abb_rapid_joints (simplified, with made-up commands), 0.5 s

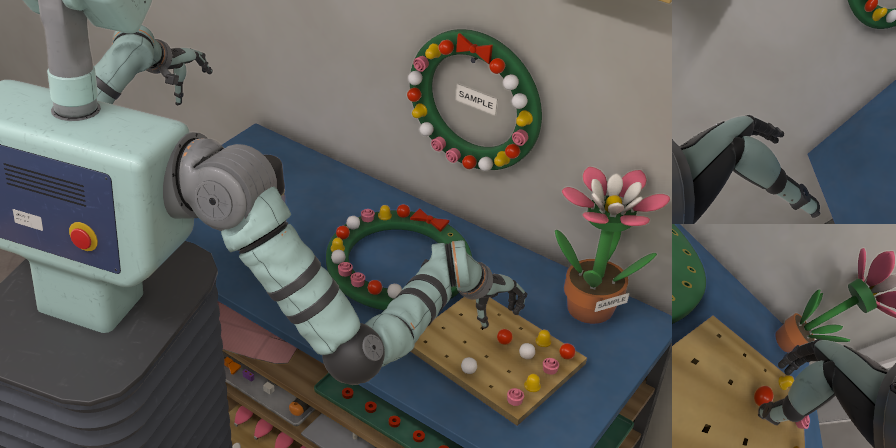R joints -7 40 12 94 29 -64 54, 376 -579 766, 2 -16 -99, 79 -60 11, 51, tips 12 7 104, 20 71 105, 5 71 105. L joints 36 17 -12 107 41 -96 47, 570 145 970, 25 -5 -97, -95 16 -26, 81, tips 13 10 103, 18 -89 104, 3 -90 105. Torso joints 272. Base. Camera -930 -814 2021, 72 31 -63, 39 -92 0
T_ROB_R: MoveAbsJ [-7.2,40.2,11.7,93.7,28.5,-63.8,54.3], v10, fine, tool0;
T_ROB_R: g_MoveTo 50.8;
T_ROB_R: Set_thumb [12.3,7.4,104.5];
T_ROB_R: Set_index [20.0,70.8,105.0];
T_ROB_R: Set_middle [5.5,70.9,105.3];
T_ROB_L: MoveAbsJ [35.7,16.7,-11.6,107.5,40.7,-96.5,47.0], v10, fine, tool0;
T_ROB_L: g_MoveTo 80.6;
T_ROB_L: Set_thumb [12.7,10.3,103.3];
T_ROB_L: Set_index [17.8,-89.0,104.3];
T_ROB_L: Set_middle [3.5,-89.5,105.3];
Set_torso [271.9];
Set_base [0.0,0.0,0.0];

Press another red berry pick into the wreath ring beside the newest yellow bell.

T_ROB_R: MoveAbsJ [-7.1,40.5,12.3,89.0,28.7,-59.0,53.2], v50, fine, tool0;
T_ROB_R: Set_thumb [11.9,6.8,104.5];
T_ROB_R: Set_index [19.9,70.9,105.0];
T_ROB_R: Set_middle [5.0,70.9,105.8];
Set_base [-0.2,0.0,0.0];
